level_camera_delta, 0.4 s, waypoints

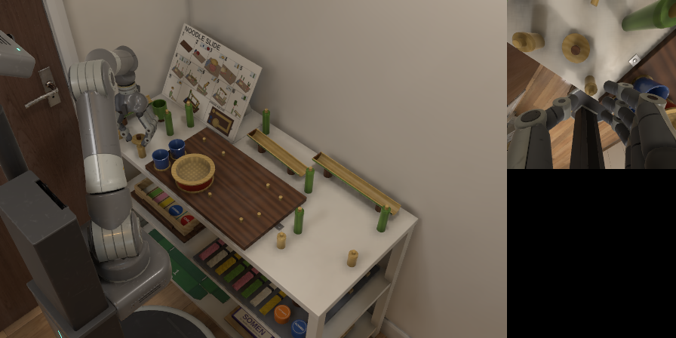R -406 1276 1414, 7 98 -18, 99 -9 -12, 42, tips 0 -35 175, 30 29 178, 0 30 178, -30 30 178. Base. Camera 1371, 0 71 70, 100 0 0

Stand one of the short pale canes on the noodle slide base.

R500549500500500500502t500501501i500503501m500503501r500503501 B500500500
